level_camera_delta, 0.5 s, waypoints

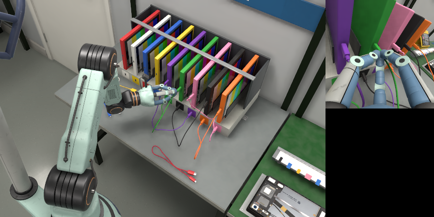R 36 1046 906, 95 9 30, 29 13 -95, 0, tips 0 -6 149, 6 4 149, -6 4 149. Base. Camera 1205, -1 79 62, 100 1 0

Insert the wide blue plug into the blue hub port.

R459480486500500500515t500491498i507504498m492504498
